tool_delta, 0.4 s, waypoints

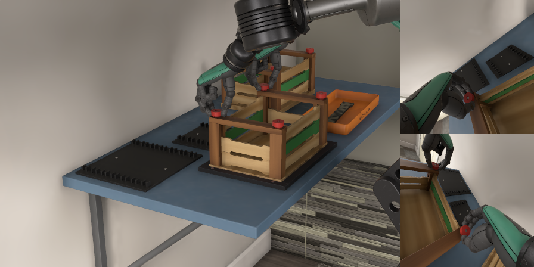R 160 513 1751, 0 100 -1, -100 0 -6, 17, tips 12 31 123, 25 64 125, 6 63 124, -10 42 56, -22 42 51. L 25 513 1541, 0 100 0, 87 0 -49, 18, tips 16 -30 124, 24 -62 125, 5 -62 125, -9 -41 58, -21 -41 52. Base. Camera 667, -1 35 94, 100 3 0

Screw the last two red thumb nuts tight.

R500501500500500571485t508533485i496483494m500487494r500501500l501499501 L500500500500500570485t501468486i497517493m500516493r500500500l500500500 B500500500
